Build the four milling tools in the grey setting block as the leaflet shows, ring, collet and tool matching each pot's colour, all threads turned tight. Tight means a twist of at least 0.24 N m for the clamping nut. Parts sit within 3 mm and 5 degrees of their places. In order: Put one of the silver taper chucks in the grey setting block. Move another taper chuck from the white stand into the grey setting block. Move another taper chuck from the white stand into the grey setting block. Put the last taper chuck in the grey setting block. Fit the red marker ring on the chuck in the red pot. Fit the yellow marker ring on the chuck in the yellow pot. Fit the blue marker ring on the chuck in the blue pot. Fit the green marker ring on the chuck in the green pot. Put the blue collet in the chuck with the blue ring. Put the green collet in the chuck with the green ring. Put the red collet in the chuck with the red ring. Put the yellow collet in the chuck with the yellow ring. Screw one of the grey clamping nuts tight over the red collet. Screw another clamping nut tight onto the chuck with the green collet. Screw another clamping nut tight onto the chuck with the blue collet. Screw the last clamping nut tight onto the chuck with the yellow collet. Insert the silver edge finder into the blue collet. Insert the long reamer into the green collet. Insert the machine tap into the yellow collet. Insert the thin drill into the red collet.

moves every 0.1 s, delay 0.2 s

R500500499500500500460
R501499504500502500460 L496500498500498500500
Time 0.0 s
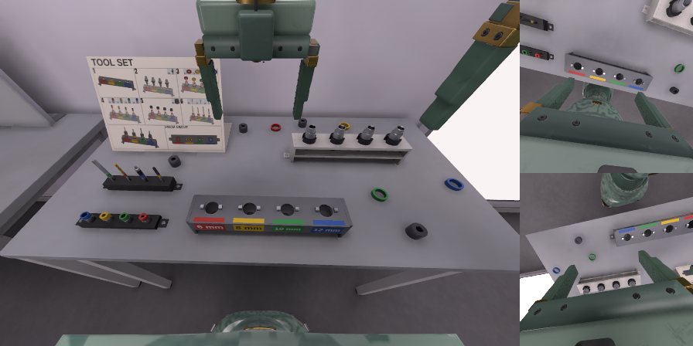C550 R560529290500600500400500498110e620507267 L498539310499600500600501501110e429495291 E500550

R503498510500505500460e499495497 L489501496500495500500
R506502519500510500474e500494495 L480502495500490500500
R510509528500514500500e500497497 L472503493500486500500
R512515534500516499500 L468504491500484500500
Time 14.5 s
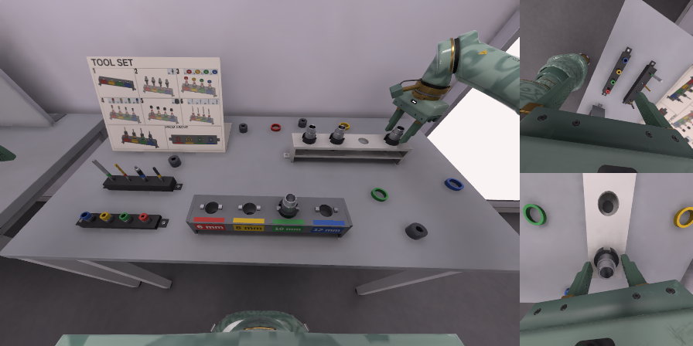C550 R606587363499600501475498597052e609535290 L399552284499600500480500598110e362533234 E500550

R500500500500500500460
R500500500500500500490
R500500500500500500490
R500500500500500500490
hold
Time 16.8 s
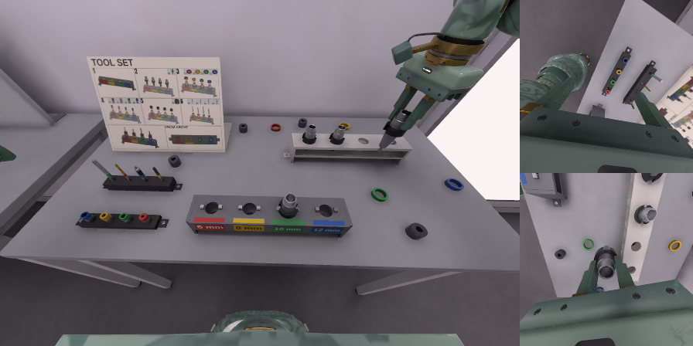C550 R581560339499600502475498597030e618523279 L399552284499600500480500598110e362533234 E500550

R461498463
R460499462
R460501462
R461502463
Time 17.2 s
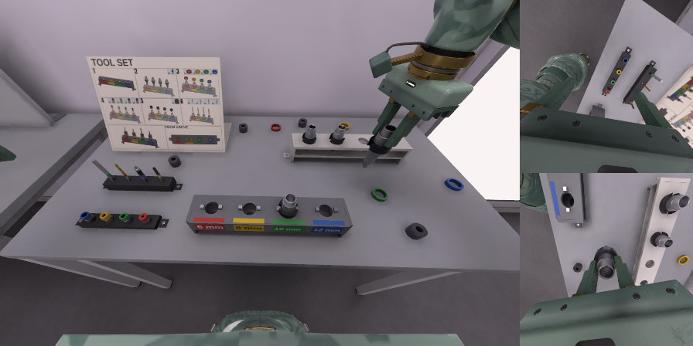C550 R563560321500600502475498597030e619524279 L399552284499600500480500598110e362533234 E500550

R462503464
R465505466
R468507469
R477508477
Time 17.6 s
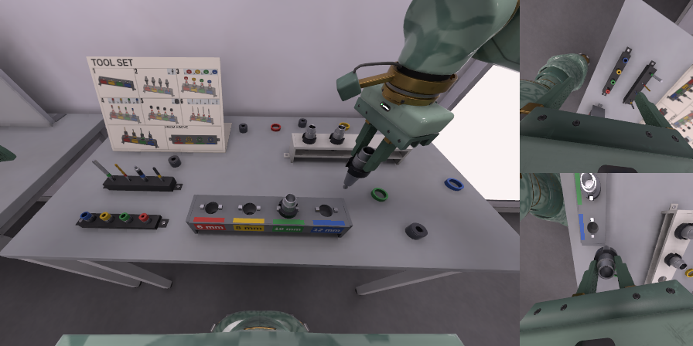C550 R549561308500600502475498597030e614525284 L399552284499600500480500598110e362533234 E500550

R486507485
R493504492
hold
hold
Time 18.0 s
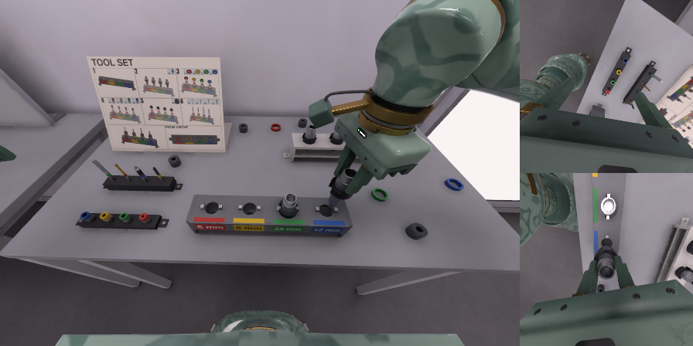C550 R539565298500600501475499597030e608528290 L399552284499600500480500598110e362533234 E500550

hold
R500506500500501500500
R501515500
R501524499
R500529498
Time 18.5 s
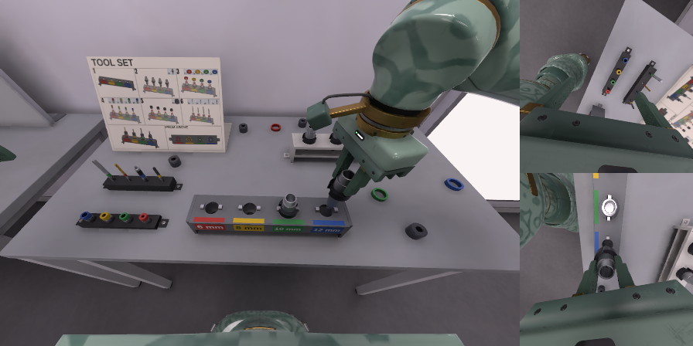C550 R538567298500600501476499597030e608529290 L399552284499600500480500598110e362533234 E500550

R500529499
R500525499
R500517499
R500511499499500500500
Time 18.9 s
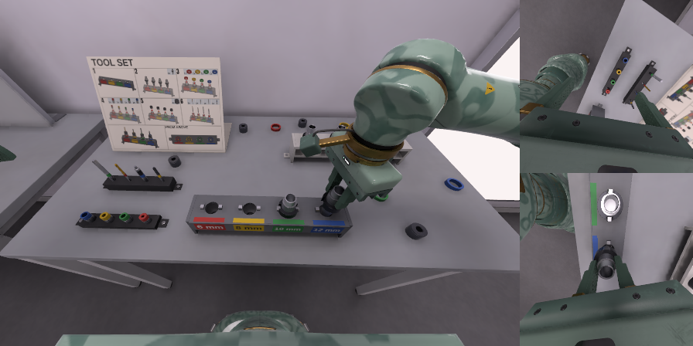C550 R538579298500600501476499597030e609536290 L399552284499600500480500598110e362533234 E500550

R500505498e500508500
R500502498
R500500499
R500500501
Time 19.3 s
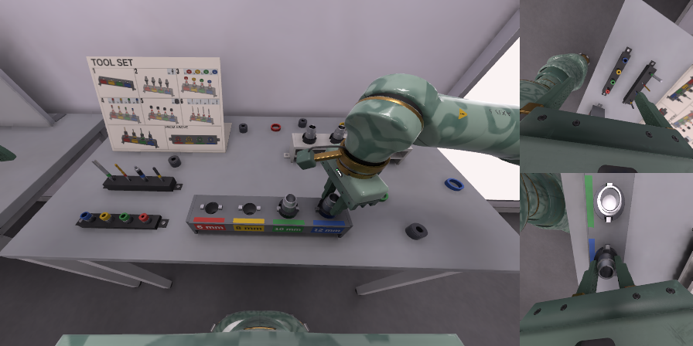C550 R538585298500600501476499597030e609541290 L399552284499600500480500598110e362533234 E500550

R500503501
R500505500
hold
hold
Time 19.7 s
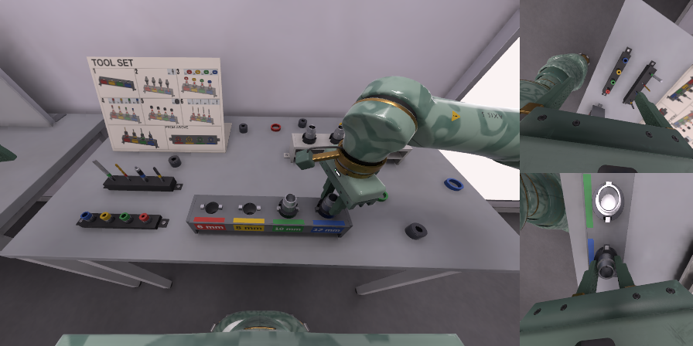C550 R538586299500600500476500597030e609542290 L399552284499600500480500598110e362533234 E500550

R500501499500500500522
hold
hold
hold
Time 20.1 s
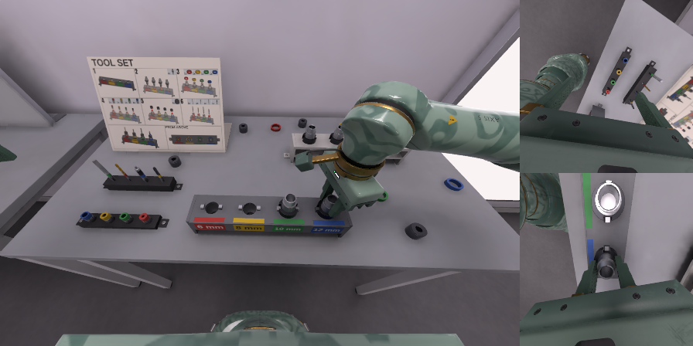C550 R538587299500600500476500597032e609542290 L399552284499600500480500598110e362533234 E500550

R500498500
R500491500
R500482500
R500472500
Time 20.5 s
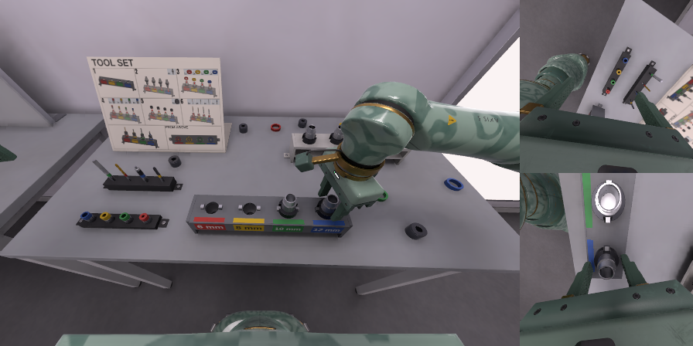C550 R538588299500600500476500597052e609542290 L399552284499600500480500598110e362533234 E500550

R500467500
R500471500
R500479500
R500489500
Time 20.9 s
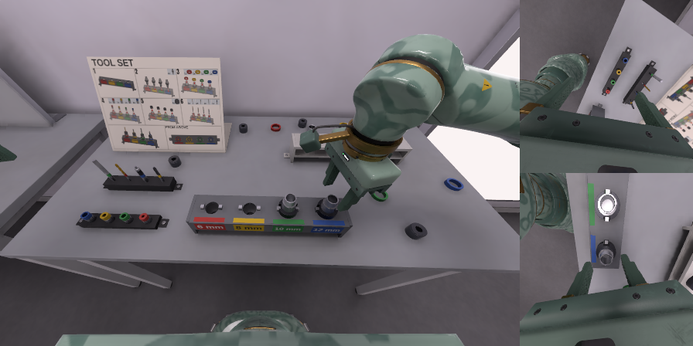C550 R538575299500600501476499597052e609536290 L399552284499600500480500598110e362533234 E500550

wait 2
R501500499
hold
B500499503
B500496511
B500493524
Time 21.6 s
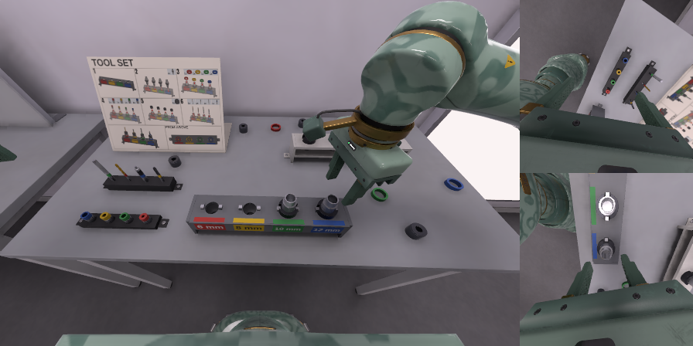C550 R538571299500600500476500597052e608533290 L399552284499600500480500598110e362533234 E500550

B500489536
B501485547
B501481558
B501479565
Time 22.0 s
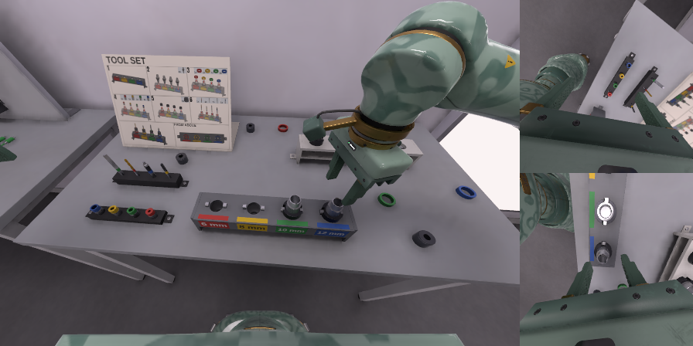C550 R538572299500600500476500597052e608533292 L399552284499600500480500598110e362533232 E500550

B501478571
B502476576
B502475579
B502476578
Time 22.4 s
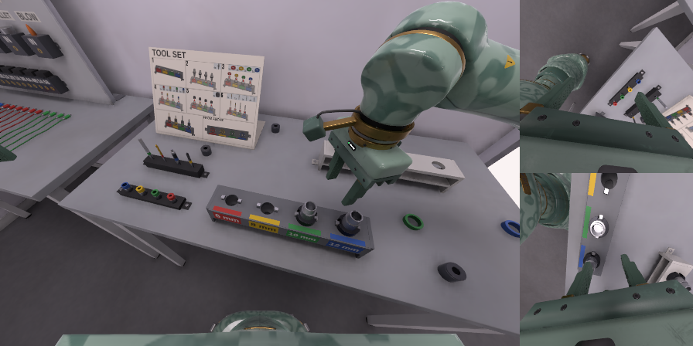C550 R538572299500600500476500597052e608533290 L399552284499600500480500598110e361533234 E500550

B501477574
B501478570
B501480563
B501483553
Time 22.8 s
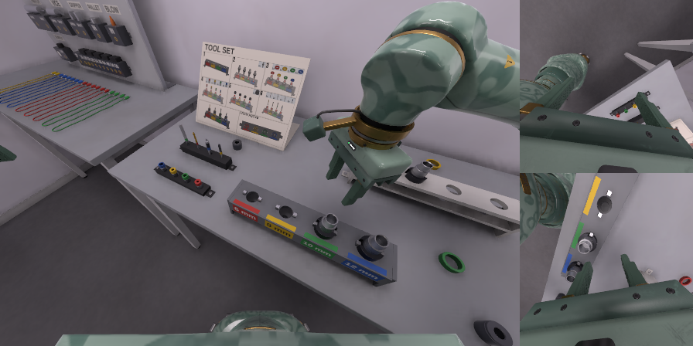C550 R538572299500600500476500597052e608533290 L399552284499600500480500598110e362533234 E500550

B501487542
B500490530
B500494518
hold
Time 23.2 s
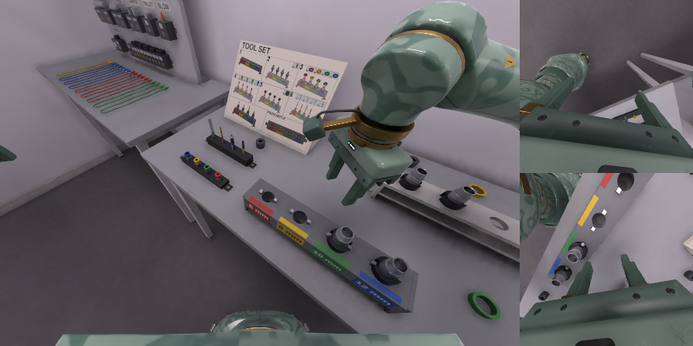C550 R538572299500600500476500597052e608533290 L399552284499600500480500598110e361533234 E500550

hold
hold
hold
R510499501
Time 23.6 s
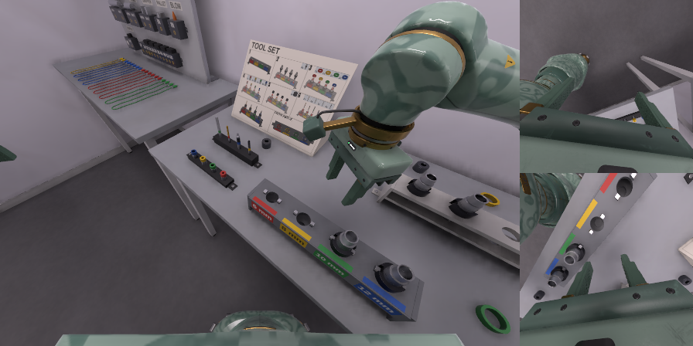C550 R538572299500600500476500597052e608533290 L399552284499600500480500598110e362533234 E500550

R521498505500501500500
R533497508500503500500
R543497510500503500500
R550497511500503500500
